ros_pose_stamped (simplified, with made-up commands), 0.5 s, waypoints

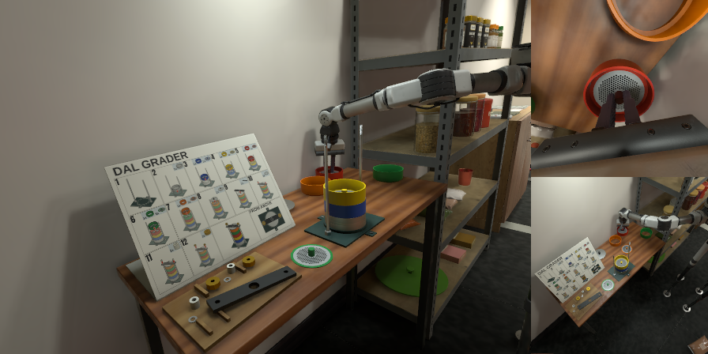R 794 323 44, 12 -11 -99, 70 71 1, 15. Base. Camera 74 1286 407, 73 -62 -30, -67 -74 -9
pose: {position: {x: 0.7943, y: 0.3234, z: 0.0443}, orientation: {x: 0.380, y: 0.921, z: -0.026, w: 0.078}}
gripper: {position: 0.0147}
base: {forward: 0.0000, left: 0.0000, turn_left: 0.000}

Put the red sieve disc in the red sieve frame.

pose: {position: {x: 0.7943, y: 0.3235, z: 0.0326}, orientation: {x: 0.380, y: 0.921, z: -0.026, w: 0.078}}
gripper: {position: 0.0001}
